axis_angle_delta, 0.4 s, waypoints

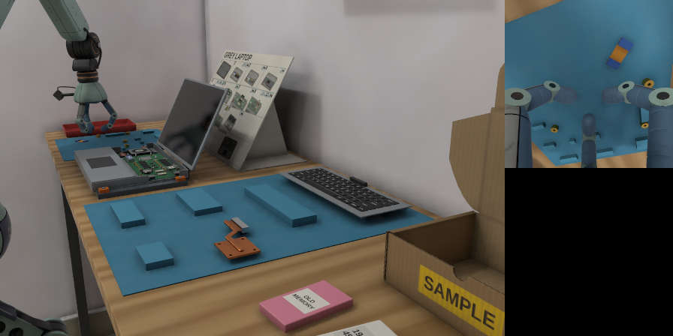R 302 344 38, 2 0 -100, 73 68 2, 34, tips 0 -25 133, 22 13 132, -22 13 133. Base. Camera 99 -1183 345, 41 87 -28, 90 -43 -2

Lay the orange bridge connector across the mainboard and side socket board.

position: -1.5 5.6 -1.6; rotation: 0.03 0.02 1.00 5.3; gripper: 3.4; thumb: 0.0 0.0 0.0; index: 0.0 0.0 0.0; middle: 0.1 0.0 0.0
base: 0.0 0.0 0.0
